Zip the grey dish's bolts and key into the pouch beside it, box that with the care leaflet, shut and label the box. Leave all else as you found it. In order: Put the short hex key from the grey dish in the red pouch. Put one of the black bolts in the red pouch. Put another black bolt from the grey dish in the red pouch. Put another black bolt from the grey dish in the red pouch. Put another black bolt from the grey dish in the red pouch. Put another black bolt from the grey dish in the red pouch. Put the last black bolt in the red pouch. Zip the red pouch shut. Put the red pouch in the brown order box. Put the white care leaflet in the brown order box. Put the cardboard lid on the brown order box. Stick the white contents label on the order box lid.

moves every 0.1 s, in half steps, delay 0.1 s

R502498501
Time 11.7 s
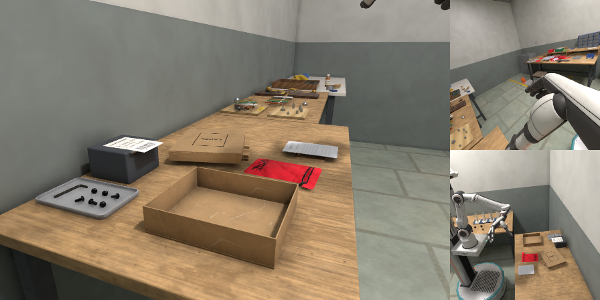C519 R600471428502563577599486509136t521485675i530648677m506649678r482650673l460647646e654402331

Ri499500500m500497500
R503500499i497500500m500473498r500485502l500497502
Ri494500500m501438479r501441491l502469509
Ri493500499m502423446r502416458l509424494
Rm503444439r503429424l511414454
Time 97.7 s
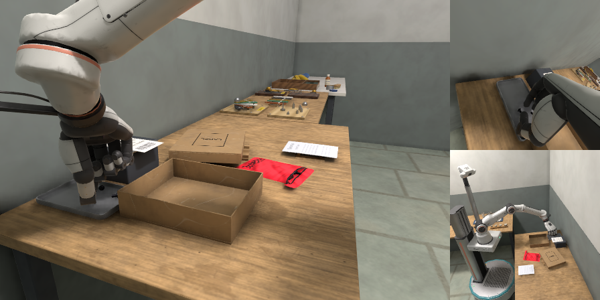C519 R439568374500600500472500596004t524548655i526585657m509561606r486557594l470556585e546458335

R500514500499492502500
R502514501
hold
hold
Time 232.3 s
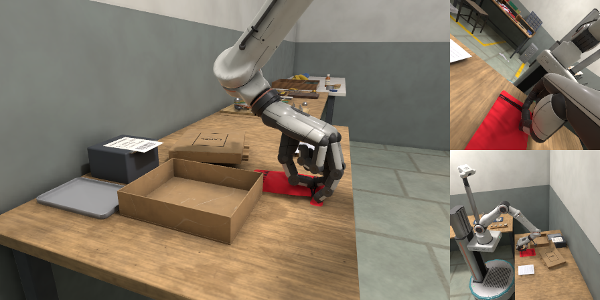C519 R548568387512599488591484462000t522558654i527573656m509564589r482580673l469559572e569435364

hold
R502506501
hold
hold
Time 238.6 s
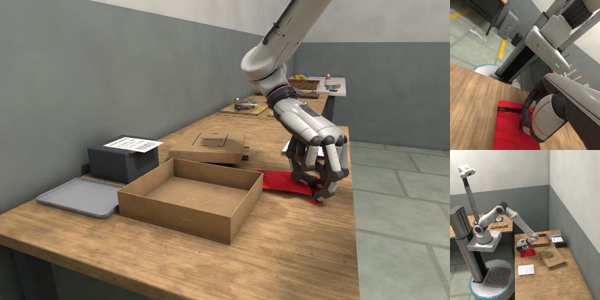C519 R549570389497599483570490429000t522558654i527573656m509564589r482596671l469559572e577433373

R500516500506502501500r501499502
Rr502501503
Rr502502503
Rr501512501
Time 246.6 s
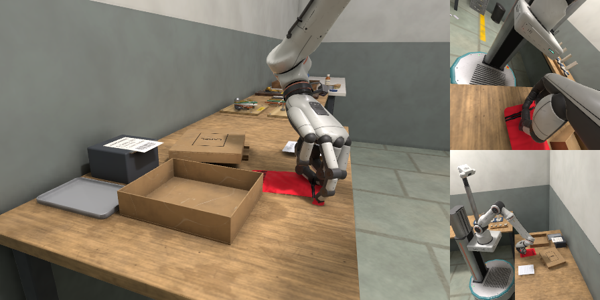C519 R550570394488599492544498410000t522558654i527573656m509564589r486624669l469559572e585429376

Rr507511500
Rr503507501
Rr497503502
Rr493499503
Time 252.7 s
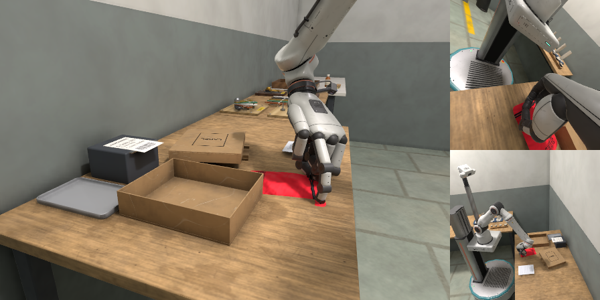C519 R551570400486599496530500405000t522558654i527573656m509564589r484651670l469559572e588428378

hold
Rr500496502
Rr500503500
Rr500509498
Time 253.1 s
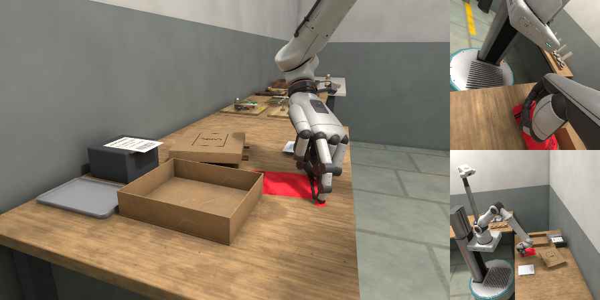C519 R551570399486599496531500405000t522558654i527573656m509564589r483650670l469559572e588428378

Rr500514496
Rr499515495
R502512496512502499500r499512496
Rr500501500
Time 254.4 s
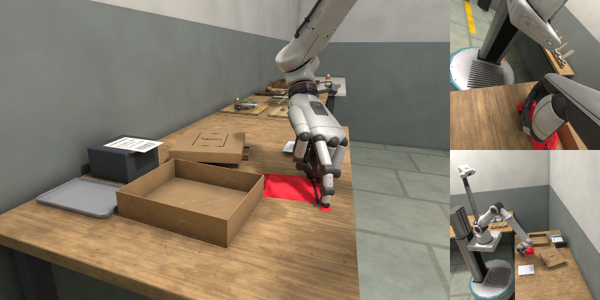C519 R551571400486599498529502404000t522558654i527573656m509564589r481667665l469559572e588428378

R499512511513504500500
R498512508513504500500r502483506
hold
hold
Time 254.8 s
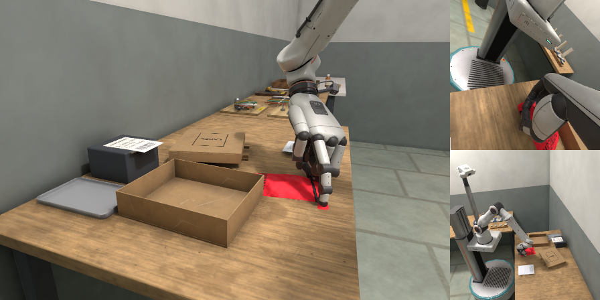C519 R551571401486599499528503404000t522558654i527573656m509564589r481666665l469559572e589428379

R500514504
hold
Rr503486505
hold
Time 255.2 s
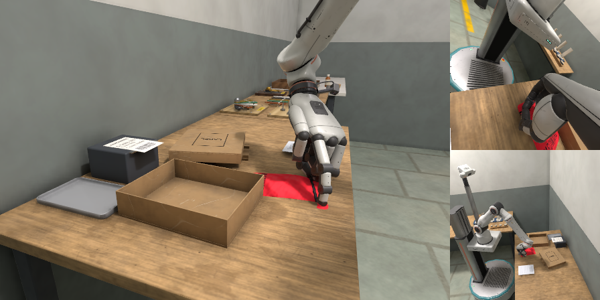C519 R551571401486599498527502404000t522558654i527573656m509564589r482666665l469559572e589428379

hold
hold
Rr503487505
hold
Rr502488505
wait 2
R500512504r501489506
R500514509516504499500
R498514513
R498514513518504500500r501485506
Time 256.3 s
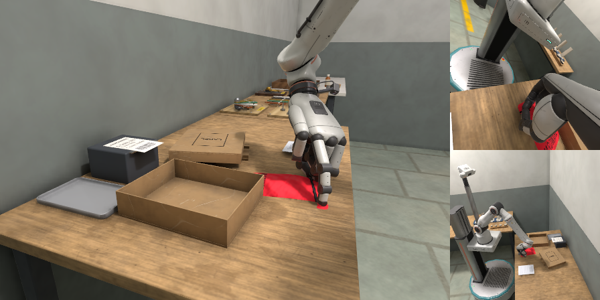C519 R551571402486599499526503403000t522558654i527573656m509564589r481669664l469559572e589429379

R499514511518504500500r502484506
hold
hold
Rr503484506
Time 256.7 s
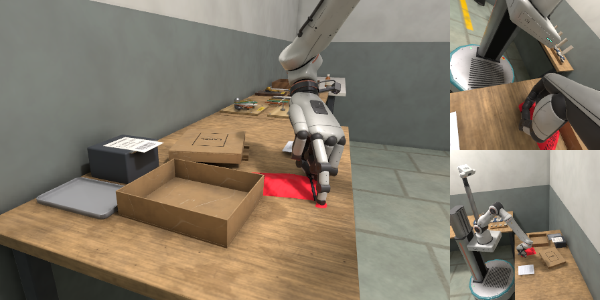C519 R551571404485599500525504403000t522558654i527573656m509564589r481670664l469559572e589428379

Rr504484506
Rr501503499
Rr500508496
Rr499511495
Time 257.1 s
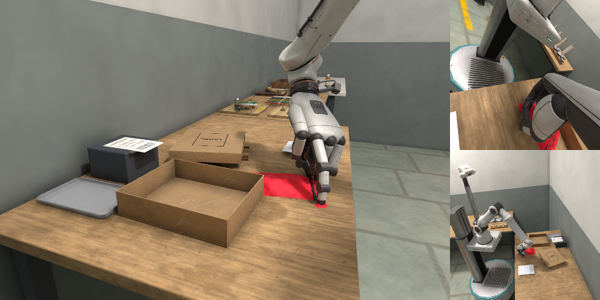C519 R551571404485599501525505403000t522558654i527573656m509564589r481672662l469559572e589428379

Rr497511494
Rr497507496
Rr497502499
Rr499496503
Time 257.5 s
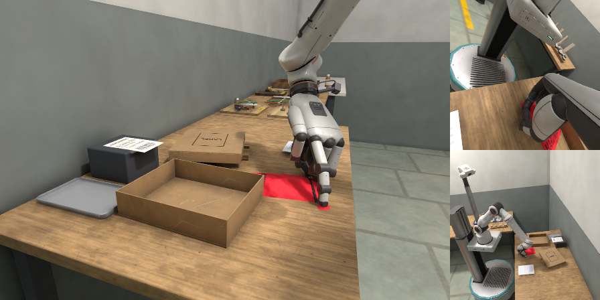C519 R551572405486599503524507403000t522558654i527572656m509564589r479684656l469559572e589428379

Rr501493505
Rr502493505
hold
hold
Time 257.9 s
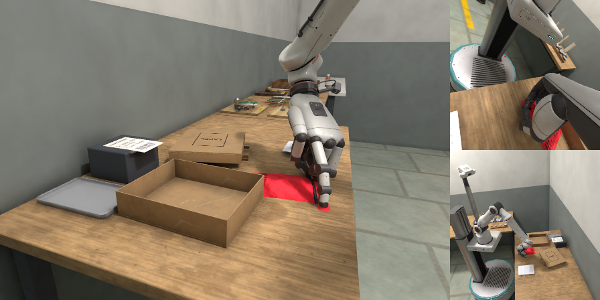C519 R551572404486599504524507403000t522558654i527572655m509564589r478684655l469559572e589428379

R501508503509502500500
R501510507511504501500
R500512509513504502500
R499512511513504500500
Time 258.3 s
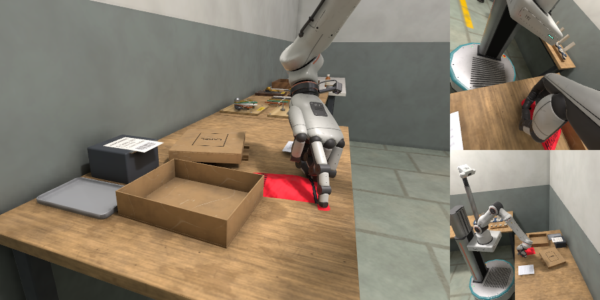C519 R551572405485599505523508403000t522558654i527572655m509564589r479686654l469559572e590427379

R499512511r501489507
R500512509r502485509
R499512506
Rr503485509
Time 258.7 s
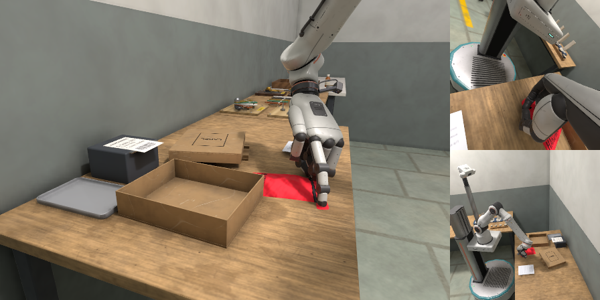C519 R551572406485599505522508403000t522558654i527572655m509564589r478686654l469559572e590428379

Rr504485509
Rr504485509
Rr503491506
Rr502493505
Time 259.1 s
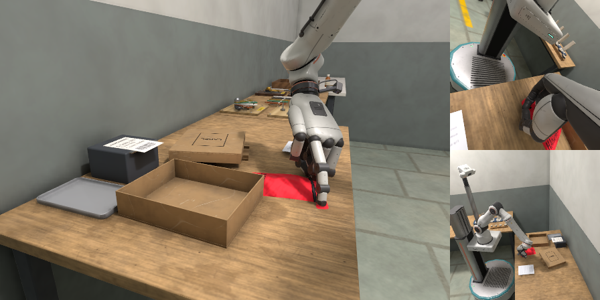C519 R551572406485599505522508403000t522558654i527572655m509564589r479685654l469559572e590428379

Rr501497502
Rr499500500
Rr499500500
Rr499500500
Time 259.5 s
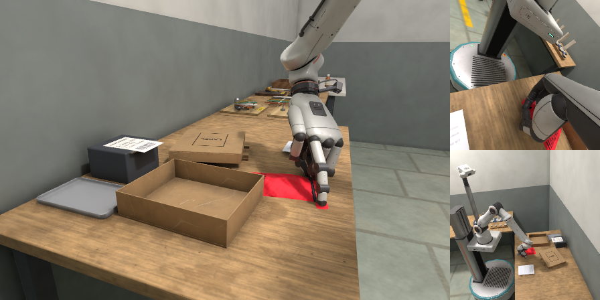C519 R551572407485599506522509403000t522558654i527572655m509564589r479688652l469559572e590428379

hold
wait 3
R500512500511500501500
R501508503516502503500
R502506505521504503500
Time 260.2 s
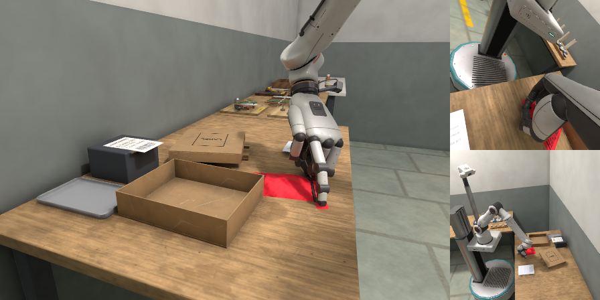C519 R551572407485599507522510403000t522558654i527572655m509564589r478689651l469559572e591427378

R501504507523504502500r500496504
R501506507521502501500r501490508
R500508504518502500500
Rr502486511
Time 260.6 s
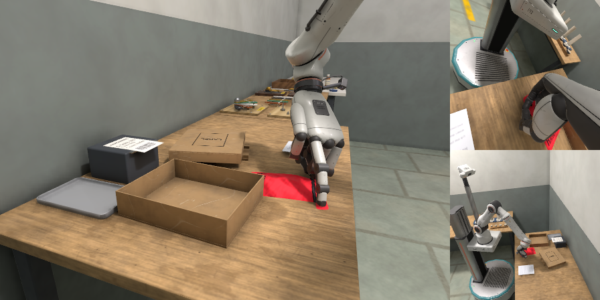C519 R551571409483598514520517403000t522558654i527572655m509564589r476695646l469559572e592424376

Rr503486511
R499512502r504486511
R499506502t502496501i499507502m500498512r505406518l500497509
R500488500t502491501i498513502r509357470
R496472500514502494500t502490501i498513501r511370429
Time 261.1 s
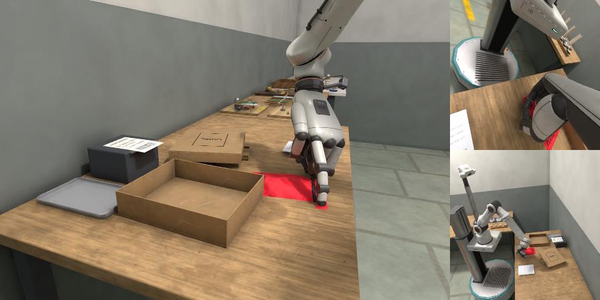C519 R551569407482598512520515403000t522557654i527574656m509562595r476664661l469557577e593423375

R493472492506504483500r507443423l501499505
R493456483495504478500m500500503r501498475
R494458484491502478500r499502503
R495468487489502481500m500500503r499502504l500500501
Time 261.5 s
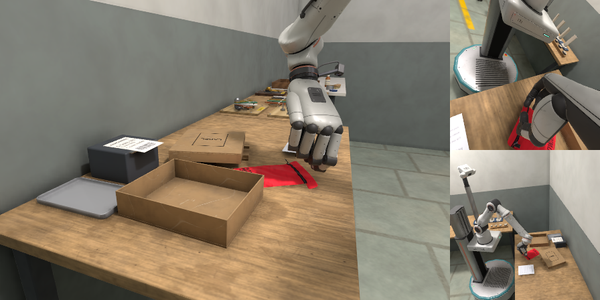C519 R551561406494599511520512403004t524548655i525585656m509562602r487555592l470555584e591423373

R499484493m499500503
hold
hold
hold
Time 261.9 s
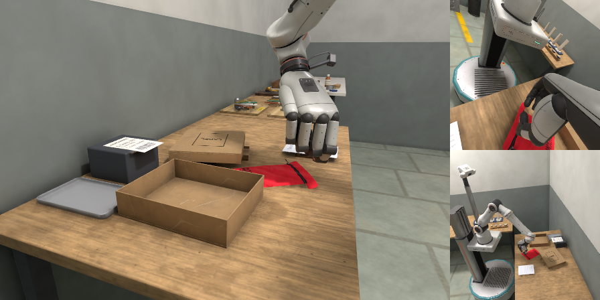C519 R550558404501600507519507402005t524548655i525586656m509562605r486557593l470555584e589423373

Rr500497504
Rr499501509
Rr498501509
Rr498502509
Rr498503509
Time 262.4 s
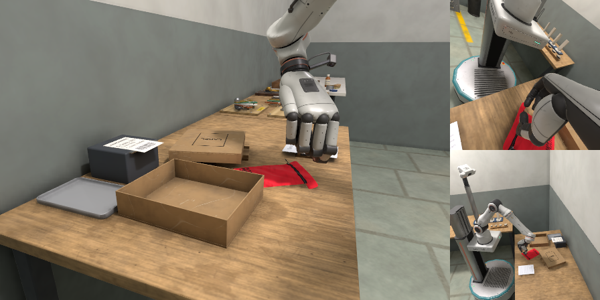C519 R550558404500600507519507402005t524548655i525586656m509562605r485557602l470555585e589423373

Rr499503509
Rr499504509
Rr500504509
Rr500505509
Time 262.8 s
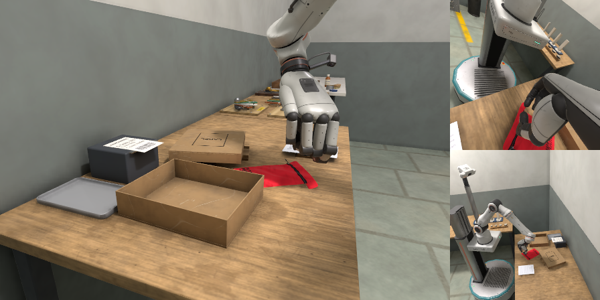C519 R550559404500600507519507402005t524548655i525586656m509562605r483560614l470555585e589423373

Rr500506509
Rr500506509
Rr500507509
R499500502498498499500r500507509
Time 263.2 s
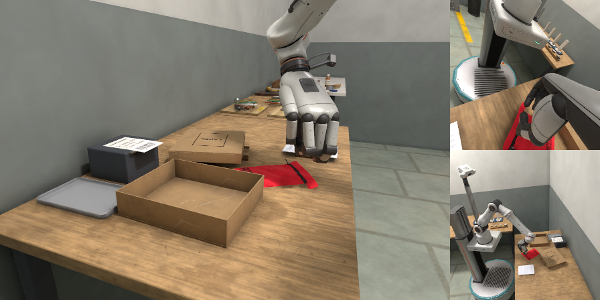C519 R550559404500600507519507402005t524548655i525586656m508562605r483567626l470555585e589423373

R490504515495486497500r500508508
R480510533490472497500r500509508
R474514541488466497500r500509508
R473514542491464496500r500510507
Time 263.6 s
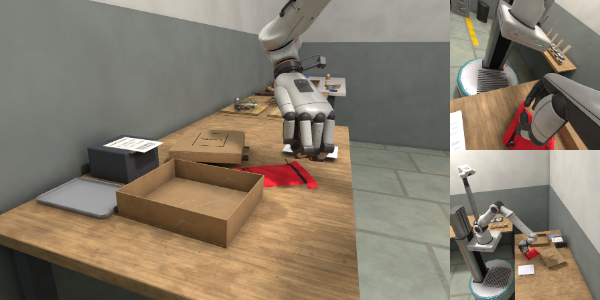C519 R547560409501600501533501406005t524548655i525586656m508562605r483578637l470555585e583432379

R476514542491464496500r500510507
R476514542491464496500r500511506
R474514541493466497500r500511506
R476512535493470497500r500512505
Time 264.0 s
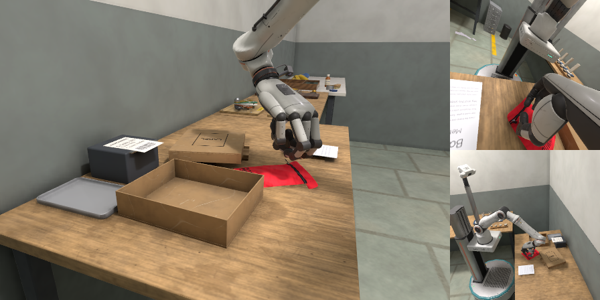C519 R542563418505600494557492418005t524548655i525586656m508562605r483591646l470555584e574447384

R488506521496482498500r500512505
Rr500510504
Rr500507504
Rr500505504
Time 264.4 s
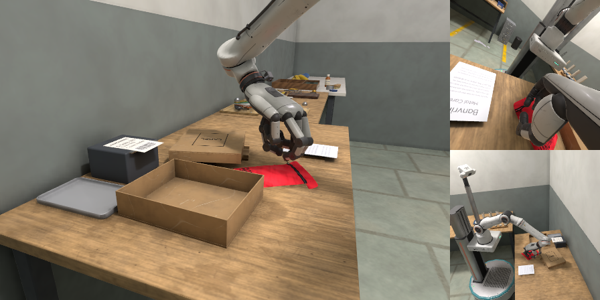C519 R540564422507599491566489426005t524548655i525586656m508562605r483605652l470555584e572451385

Rr500504504
Rr500504503
R500498500r500504503
Rr500504503
R501498498r500504503
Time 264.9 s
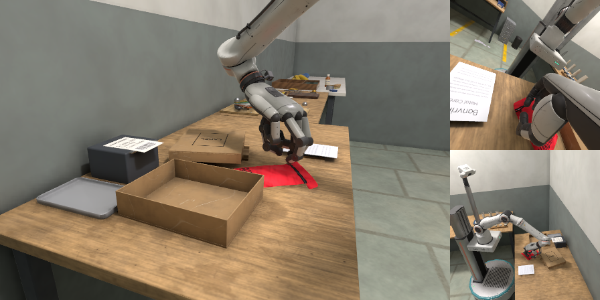C519 R539564422507599492566489425005t524548655i525586656m508562605r483613659l470555584e572451385

R501498498r500504503
Rr500504503
Rr500504503
Rr500504503
Rr500504503
Rr500505502
Rr500505502
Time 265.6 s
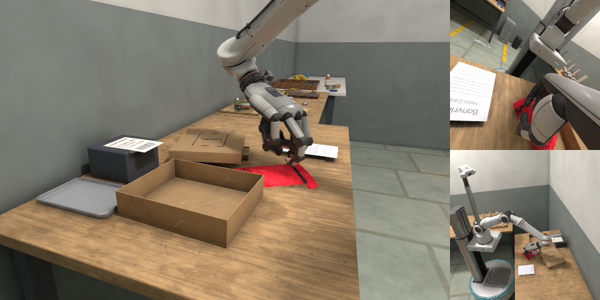C519 R539564422507599492566489425005t524548655i525586656m508562605r483622665l470555584e572451385

Rr500505502
Rr500504502
Rr500504502
Rr500505502
Rr500505502
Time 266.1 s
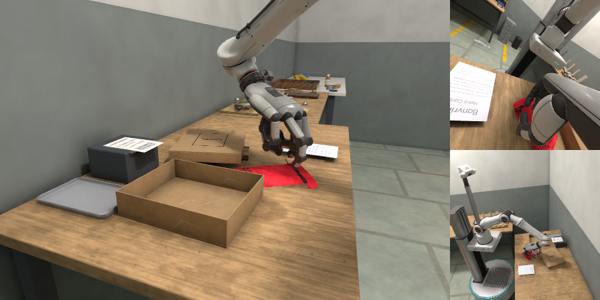C519 R539564422507599492566489425005t524548655i525586656m508562605r483629668l470555584e572451385

Rr500505501
Rr499505501
Rr499505501
Rr500505501
Rr500505501
Rr500505501
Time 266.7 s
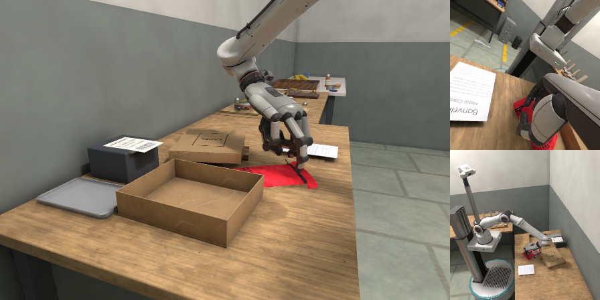C519 R539564422507599492566489425005t524548655i525586656m508562605r482639671l470555584e572451385

Rr500505501
Rr500505500
Rr500505500
Rr500505500
Rr500505500
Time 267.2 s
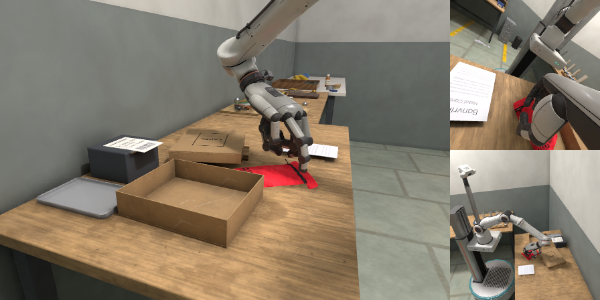C519 R539564422507599492566489425005t524548655i525586656m508562605r482650672l470555584e572451385

Rr500505500
R505504498497500507500
R512516494492504521500
R513522495491506523500
R510518498494504513500
